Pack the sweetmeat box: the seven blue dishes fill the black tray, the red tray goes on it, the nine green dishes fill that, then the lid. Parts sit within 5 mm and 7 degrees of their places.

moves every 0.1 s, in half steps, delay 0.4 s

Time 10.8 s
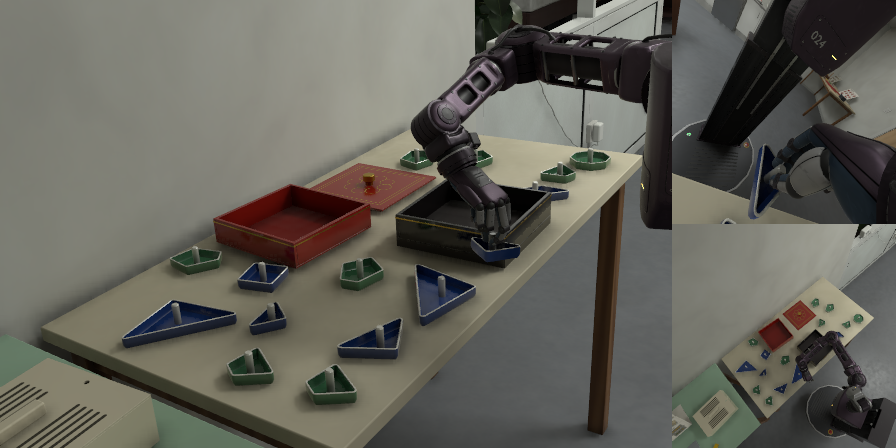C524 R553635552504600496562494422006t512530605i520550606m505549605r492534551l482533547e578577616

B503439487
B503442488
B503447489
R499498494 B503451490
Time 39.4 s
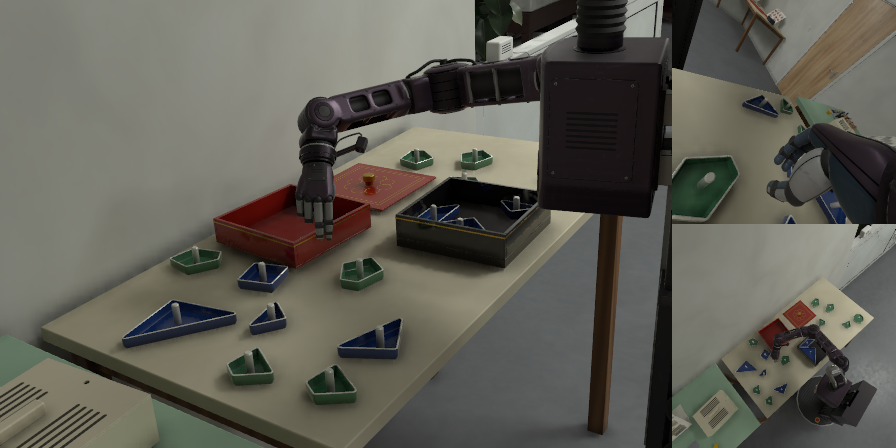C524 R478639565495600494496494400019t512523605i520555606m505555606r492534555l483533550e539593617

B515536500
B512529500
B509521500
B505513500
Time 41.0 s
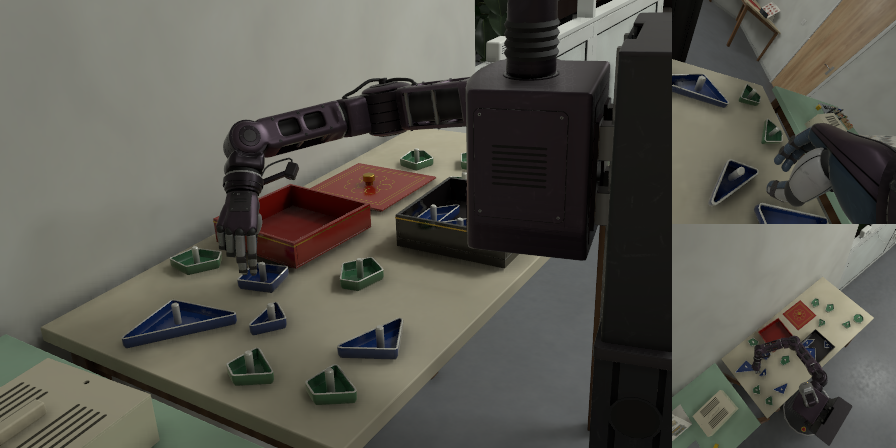C524 R454639541495600494496494400019t512523605i520555606m505555606r492534555l483533550e514593593

R608514442501442496500e499490502
R617516436501436496500e489482495
R621516434502436497500e484486488
R620518436502438497500e473484479
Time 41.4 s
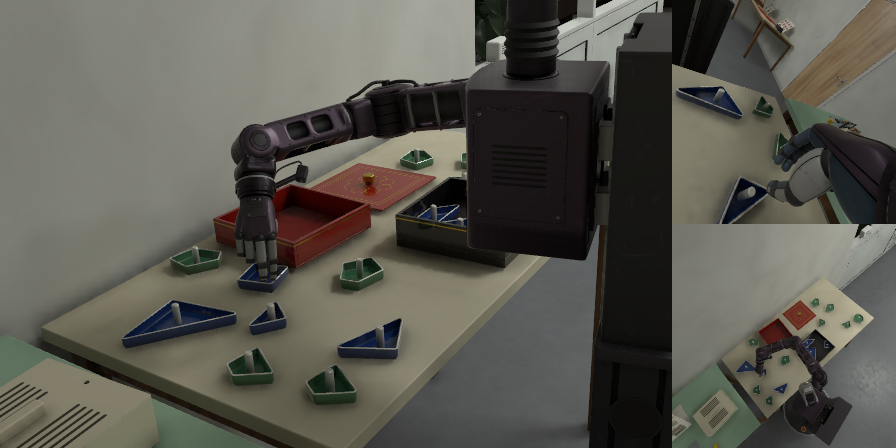C524 R466641535497600494518494402019t512523605i520555606m505555606r492534555l483533550e516594595

R603522446502444497500e471490475
R579528458502454497500e474506471
R551526473502472497500e483514478
R525520486
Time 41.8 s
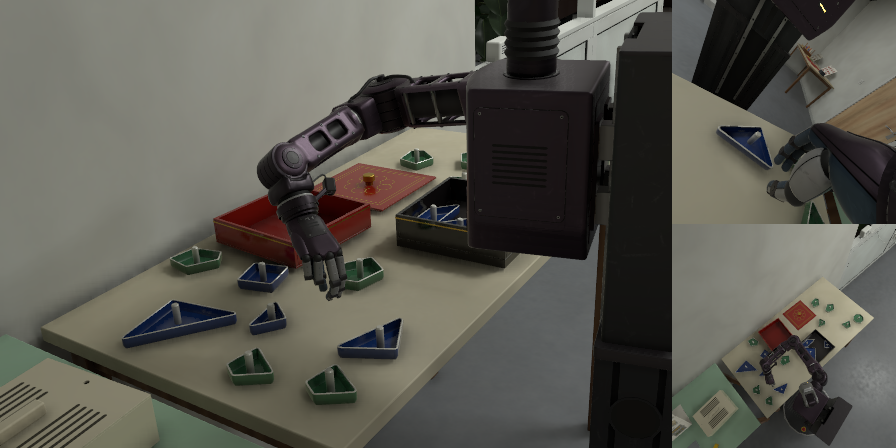C524 R491644522501600495560495420019t512523605i520555606m505555606r492534555l483533550e513590593

R510512493
hold
hold
hold
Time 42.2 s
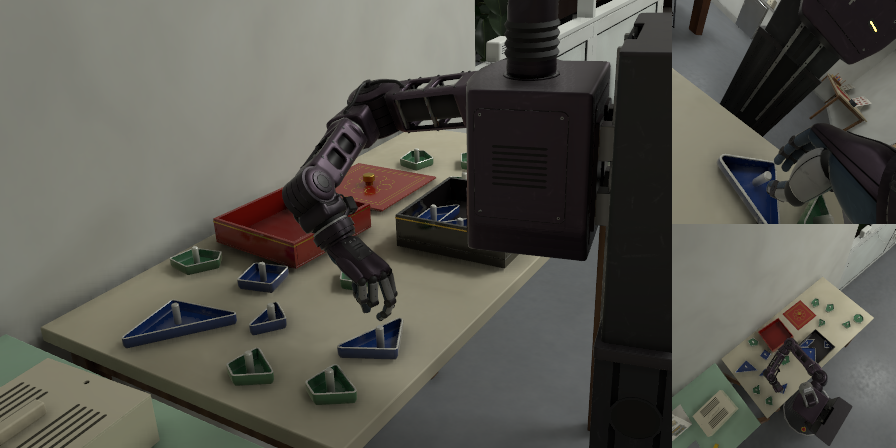C524 R503650516504600497576495435019t512523605i520555606m505555606r492534555l483533550e509592588

hold
hold
R498500499
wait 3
R500514497
R500526497499498502500
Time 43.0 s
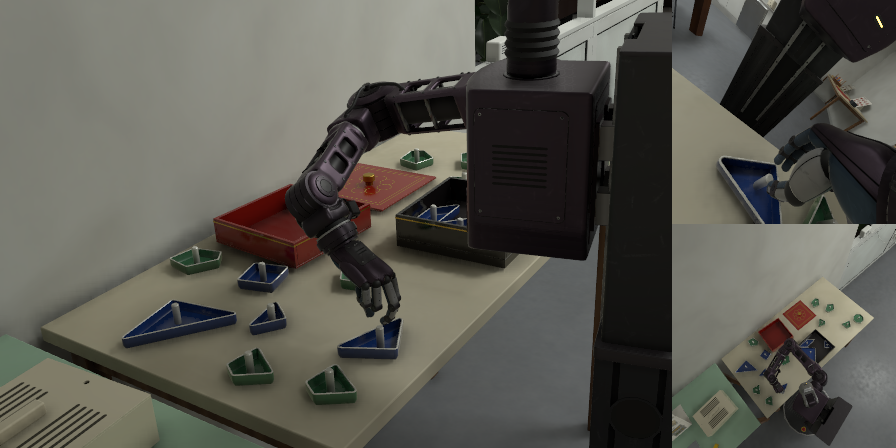C524 R503650516504600497575495435019t512523605i520555606m505555606r492534555l483533550e509593588

R502528497
R502526497500500500500
R500520497
R500512497
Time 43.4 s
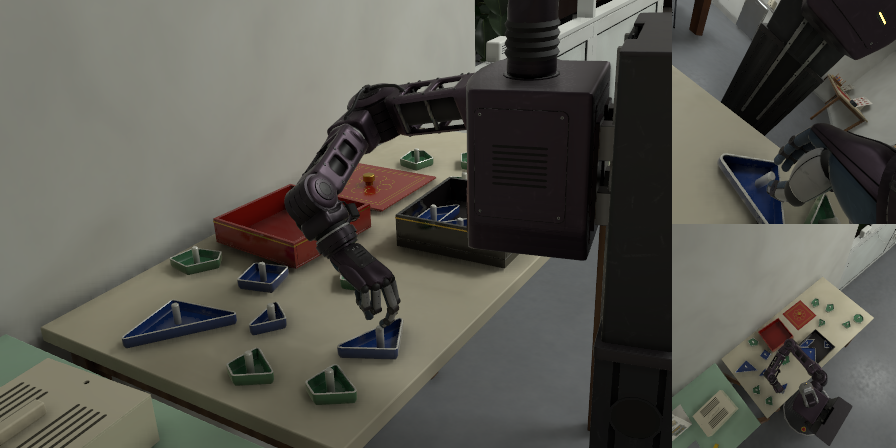C524 R503653516504600497576495435019t512523605i520555606m505555606r492534555l483533550e509595588

R501506498
hold
hold
hold
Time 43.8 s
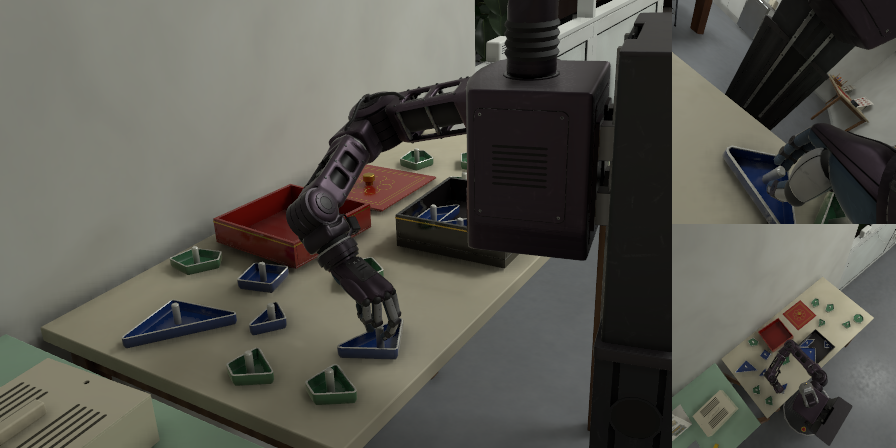C524 R503657516504600496576495435019t512523605i520555606m505555606r492534555l483533550e510597587

Rt500506500i500494500m500494500
hold
Rt500506499i500493499m500494499
Rt500506499i500493499m500493499
Rt500502500i500494500m500498500
Rt500504499i500499499m500498499
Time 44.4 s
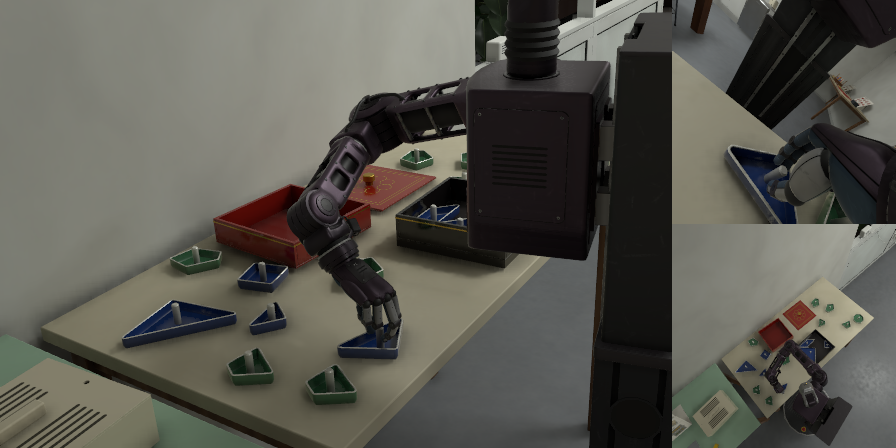C524 R503658516504600496576495435013t512526605i520552606m505552606r492534555l483533550e510597587

R500500497t501507498i499499499m500498498r500500498l500500499
Rl500500498
R500494497t501508498i499496499m500495498r500500497
R501482498l500500498
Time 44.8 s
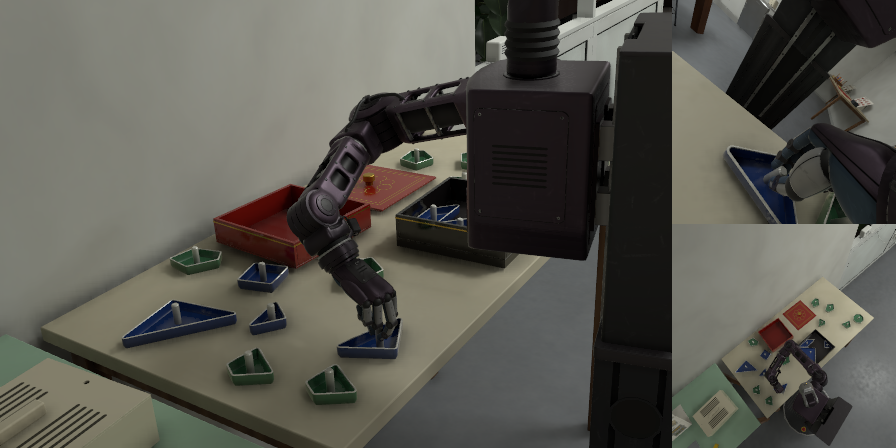C524 R503658516504600496576495435006t512528605i520547606m505548606r492534555l483533550e510597587

R499468502
R493456510500502500500r500500498l500501498
R482452529500512500500e516466529
R470456550500530500500e537464548
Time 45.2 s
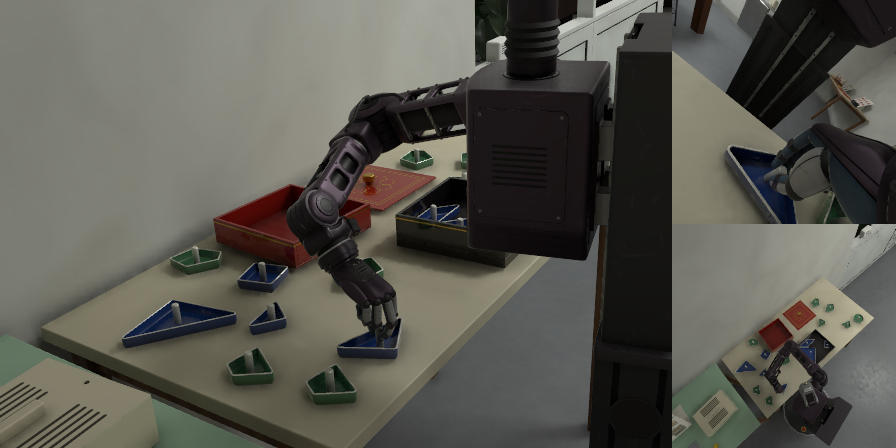C524 R503657516504600497576495435005t513530605i520548606m506548605r492534553l482533548e510597587

R460468570500546500500e556470559
R453478587500554500500r500501499e567480560
R453486594500556500500e569484554
R454488595500558500500
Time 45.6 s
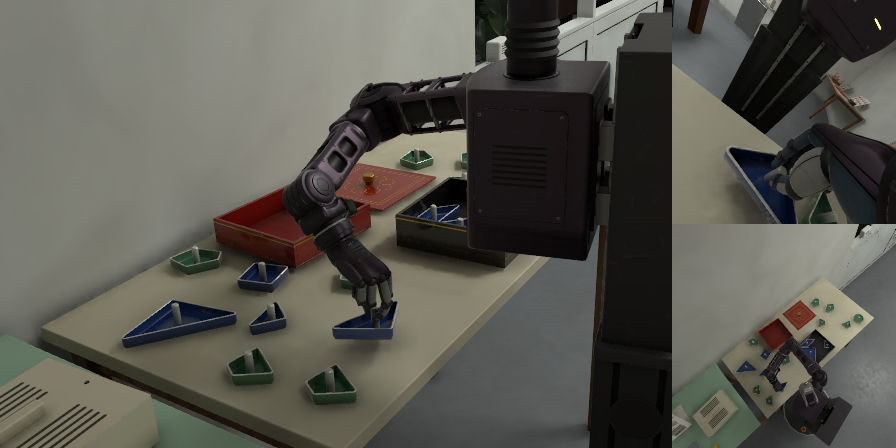C524 R500648521503600496571495430005t513529605i520547606m506548606r492534551l482534546e513590593

R461488593501558498500
R467486587500558500500
R473486586502558501500
R478488585502558501500
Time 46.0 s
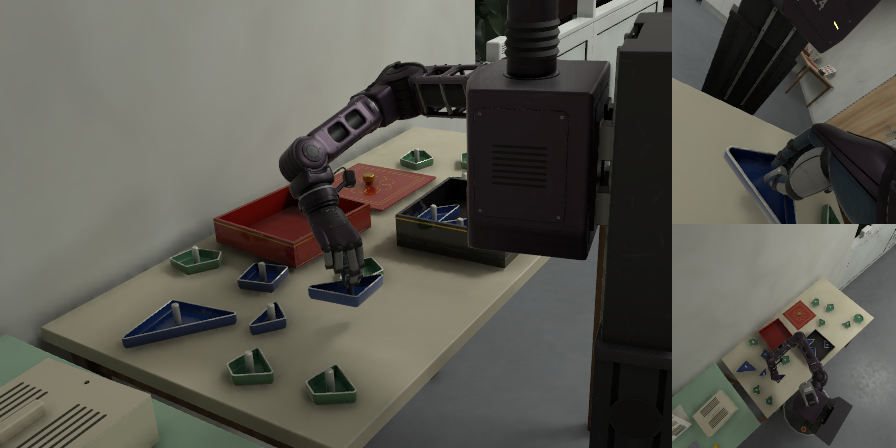C524 R490644540502600495538494408005t513529605i520547606m506548606r492534550l482534545e528587605

R484488584502558501500e563482523
R491490582500558500500
R496490578500558500500
R501490574500558500500
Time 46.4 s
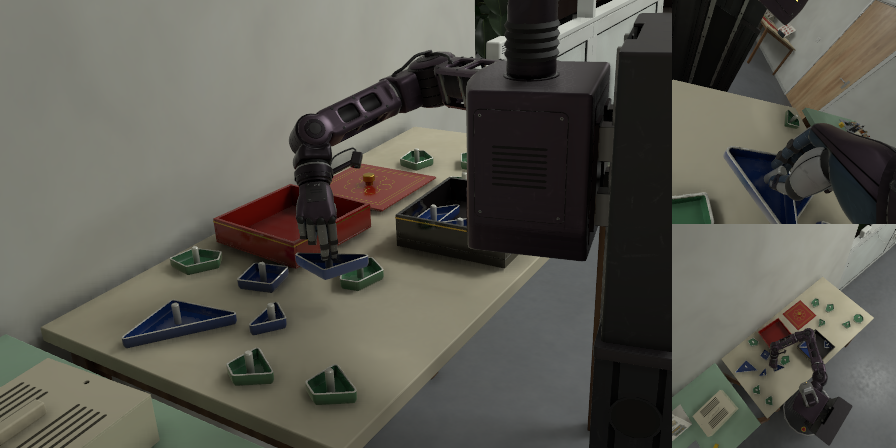C524 R483641559500600494496494400005t513529605i520547606m506548606r492534550l482534545e542585612

R507490573503558500500
R513492571503556500500
R519494570500558500500
R524494569500558500500
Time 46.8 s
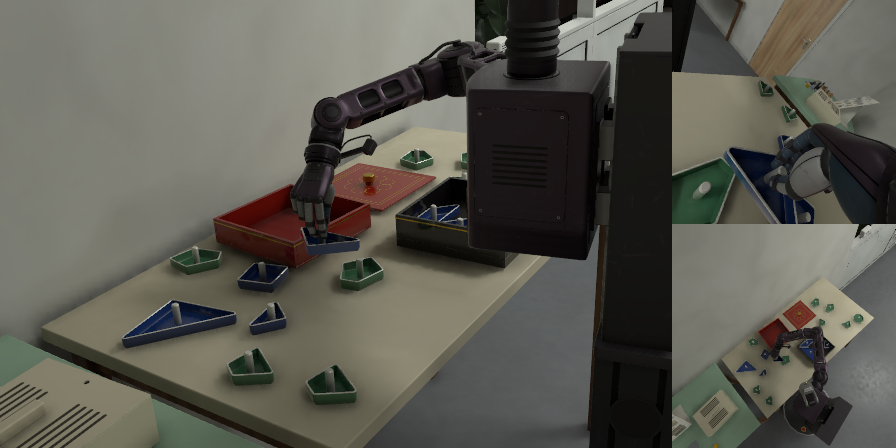C524 R481639577497600495454494411005t513529605i520547606m506548606r492534550l482534545e555582615

R530492565502556501500
R535492564502558501500
R541492559500558500500
R545492557500558500500
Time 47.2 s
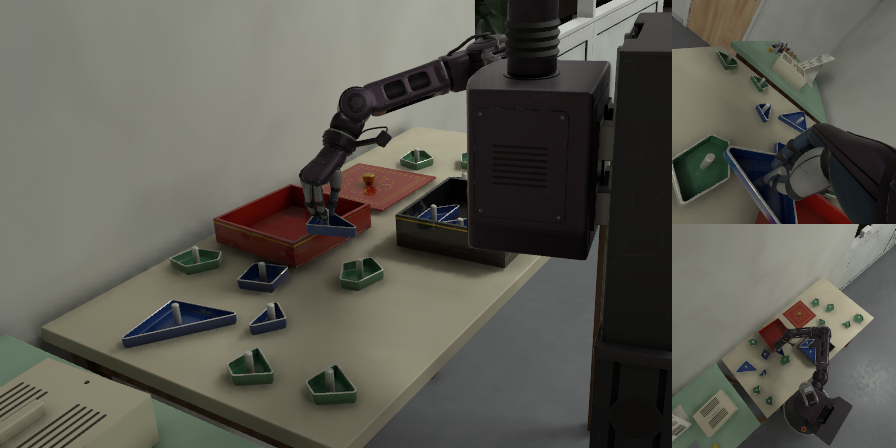C524 R484638593496600496421494439005t513529605i520547606m506548606r492534550l482534545e568580616

R551492556500558500500m499497499
R557492555500558500500
R563494553501558498500
R568494549501558498500
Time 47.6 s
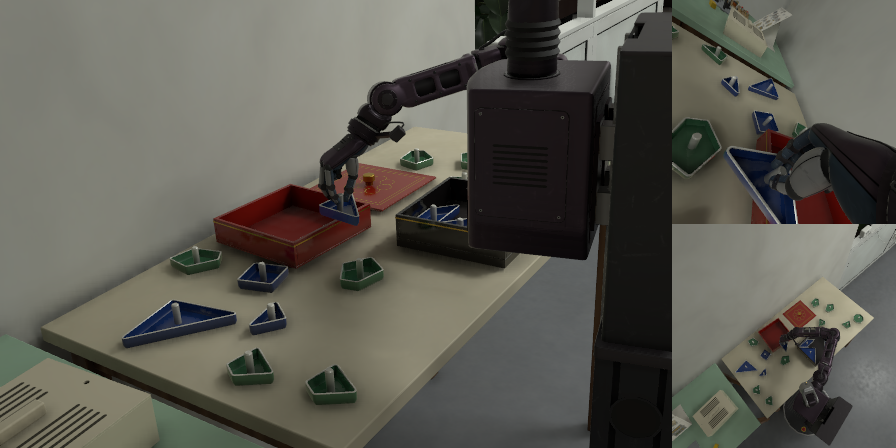C524 R492636607495600499403494477005t513529605i520547606m506548606r492534550l482534545e583579614

R574494548500558500500
R578492546500558500500
R586492544500558500500
R590492542500558500500
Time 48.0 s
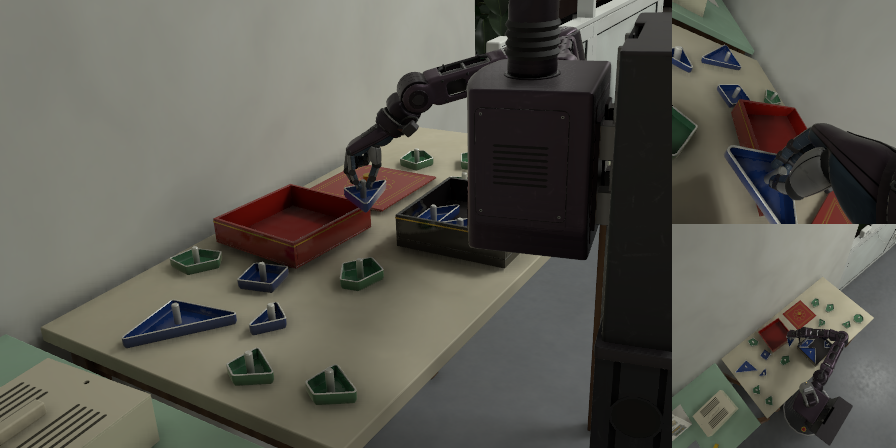C524 R505635619495600502402495520005t513530605i520547606m505548606r492534550l482534545e597578610

R594494540498558499500
R598496538498558499500
R593500532500554500500
R579506524501546498500
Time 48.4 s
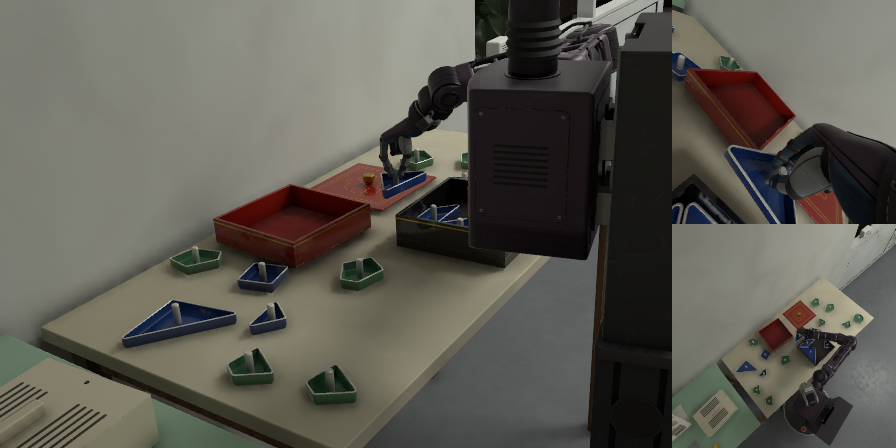C524 R523634630495600504419494559005t513530605i520547606m505548606r492534550l482534545e610577603

R556512515501532498500
R530514509
R514510505498504499500
hold
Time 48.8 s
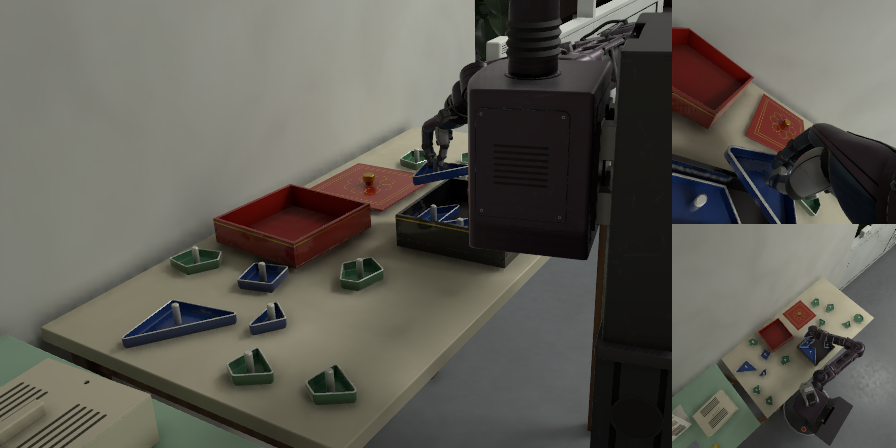C524 R543633637496600505450494586005t513530605i520547606m505548606r492534550l482534545e620576595

hold
R497500498
hold
R497502498498498499500
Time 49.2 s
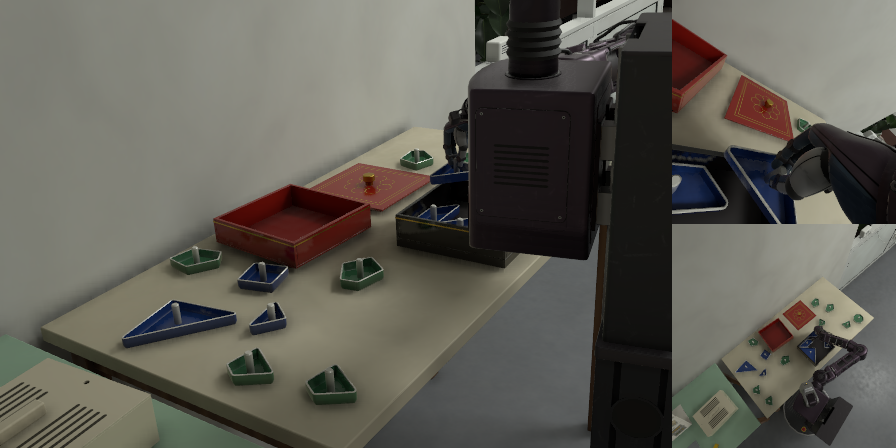C524 R550636640497600504459495591005t513530605i520547606m505548606r492535550l482534545e622576593

R496504499494498498500
R496514502494498498500t500508498i499495498
R497526500
R498536499
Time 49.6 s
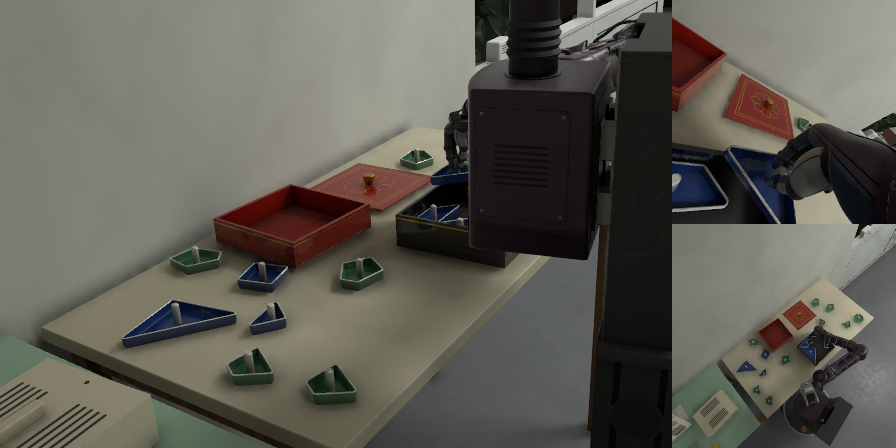C524 R550636640498600504459496591005t513530605i520547606m505548606r492535550l482534545e622576593

R498538499
R498536499
R500530497
R500526497
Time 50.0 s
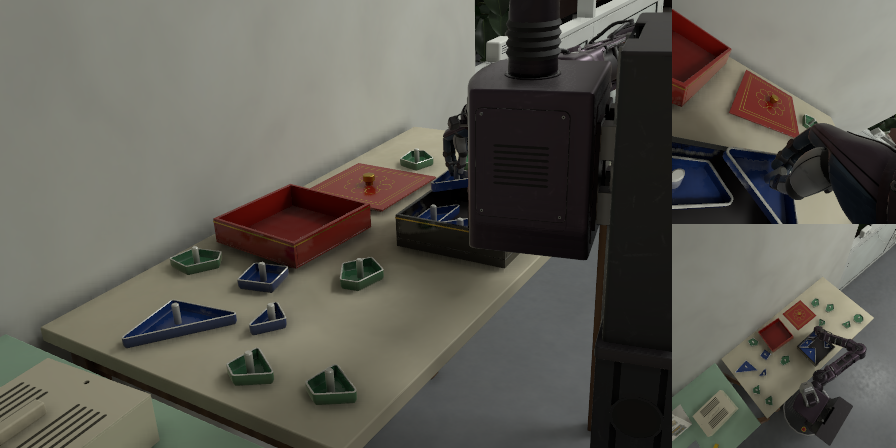C524 R549642640499600501458499591005t512530605i520547605m505548606r492535550l482534545e620576595

R498524499
R498520499
R498514499
R498510499
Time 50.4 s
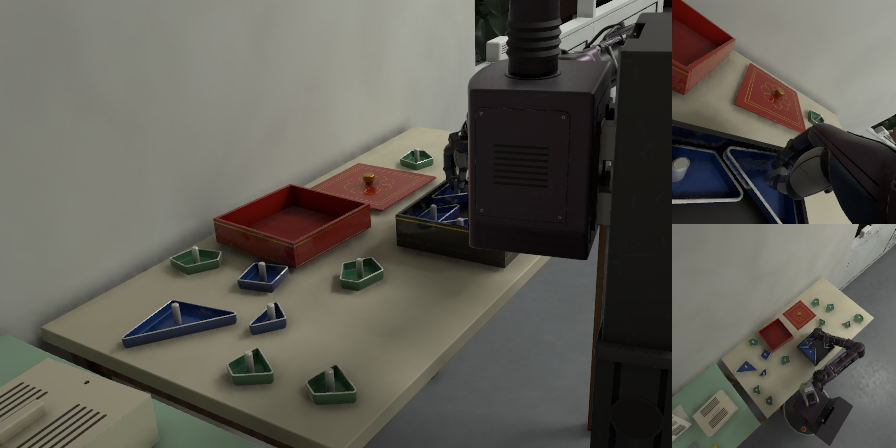C524 R549649640499600501458498591005t512530605i520547605m505548606r492535550l482534545e618577597

hold
R498502499
hold
hold
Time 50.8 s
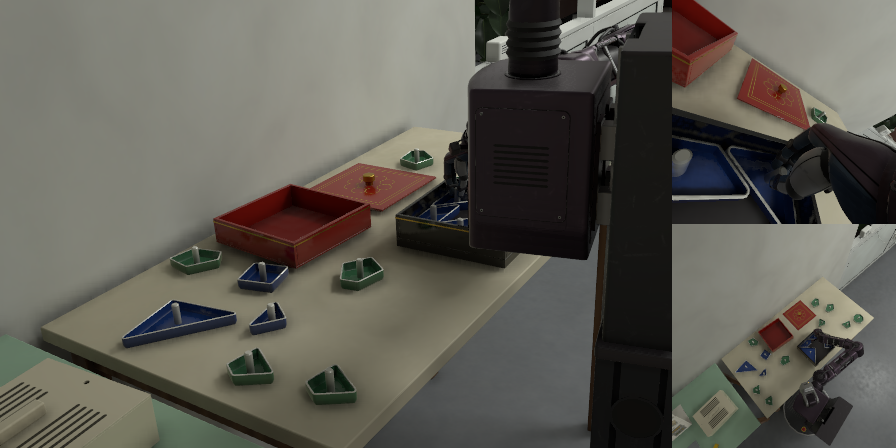C524 R549653640499600501458498591005t512530605i520547605m505548606r492534550l482534545e617578598

Rt501506498i499497499m500497499
Rt500502500i500499500m500499500
Rt500499500i500501500m500501500
Rt500497500i500503500m500503500
Rt500495500i500505500m500505500
Rt500494499i500508499m500508499r500500502l500500501
Rt500496500i500506500m500505500r500500503l500500502
Ri500503500m500502500l500500503
R497498498t501500500r499500503
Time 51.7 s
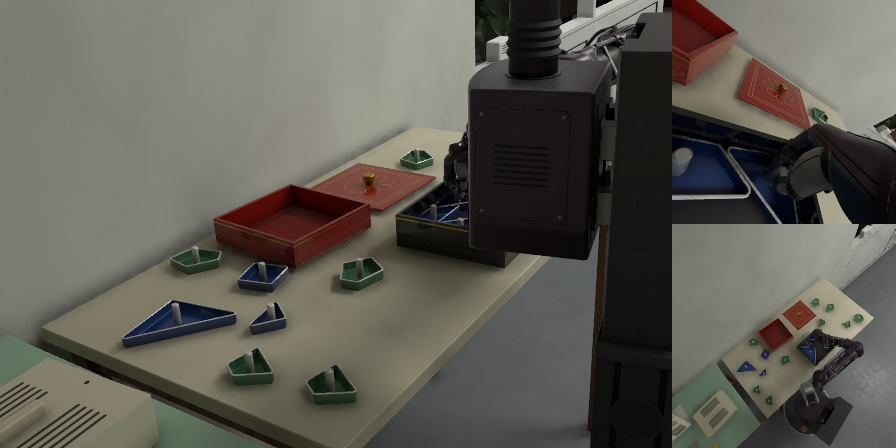C524 R549653640499600501458498591009t512527605i520549606m505550606r492534550l482534545e617578598

R497490498i500502500
R497476498r500500502l500500501
R493462495
R485452490500498500500
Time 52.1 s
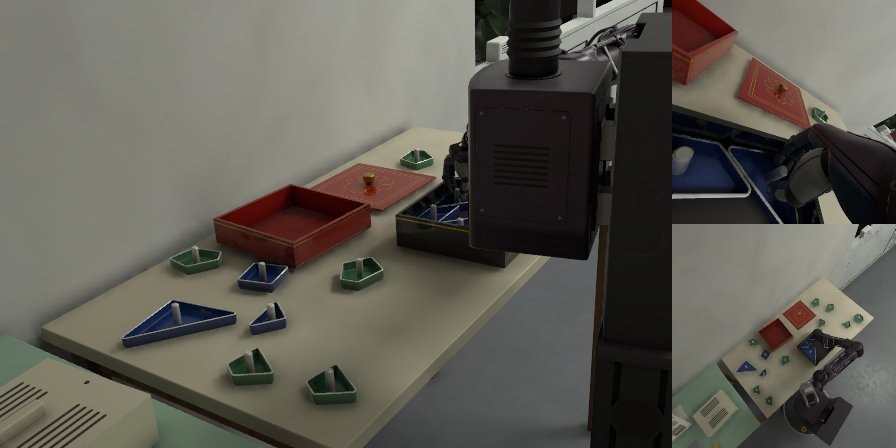C524 R549653640498600501458498591019t512523605i520554605m505556606r492534553l482534548e617578598

R466454478500488500500i500499500r500499501e500500500
R444466465500476500500
R418482449500466500500
R400496436500462500500
